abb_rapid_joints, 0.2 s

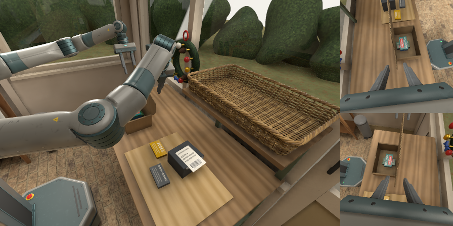R joints 95 32 -73 66 -75 93 -46, 745 -179 257, 4 42 -91, 100 -10 0, 50. L joints 92 24 -67 56 -81 98 -58, 766 154 237, -2 -42 -91, -100 4 1, 50. Torso joints 635. Base. Camera 427 -770 642, 46 64 -61, 83 -56 3
T_ROB_R: MoveAbsJ [94.9,32.0,-72.6,66.5,-75.4,93.0,-46.4], vmax, fine, tool0;
T_ROB_R: g_MoveTo 49.8;
T_ROB_L: MoveAbsJ [91.6,24.4,-66.8,55.5,-80.5,98.1,-57.8], vmax, fine, tool0;
T_ROB_L: g_MoveTo 50.0;
Set_torso [635.5];
Set_base [0.0,0.0,0.0];

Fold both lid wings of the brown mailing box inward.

T_ROB_R: MoveAbsJ [94.4,32.1,-72.7,66.8,-75.5,92.6,-46.6], vmax, fine, tool0;
T_ROB_L: MoveAbsJ [91.1,24.7,-66.7,56.2,-80.6,97.5,-57.7], vmax, fine, tool0;
Set_base [0.1,0.1,0.0];
